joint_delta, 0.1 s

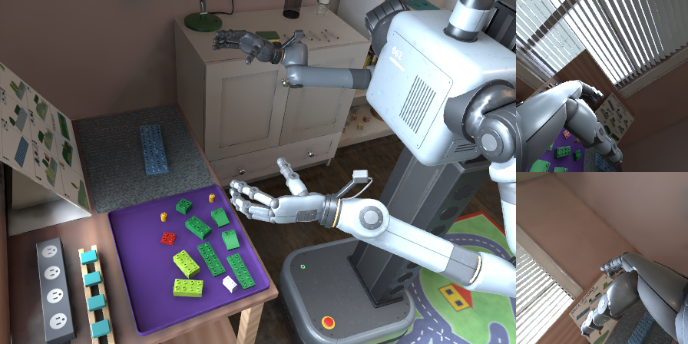R joints -45 18 15 131 -16 13 126, 404 -395 310, 82 56 6, 54 -81 22, 96, tips 17 -13 122, 29 106 123, 6 107 125, -18 107 121. L joints -14 43 -26 131 -24 -11 148, 484 92 297, 37 -93 2, -93 -37 7, 96, tips 17 13 122, 29 -106 124, 6 -107 125, -18 -107 121. Torso joints 646. Base. Camera 716 600 849, -29 -66 -70, -95 31 10

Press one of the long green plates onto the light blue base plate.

R497498500502500502500500 L496500502503499502500500 B523501537
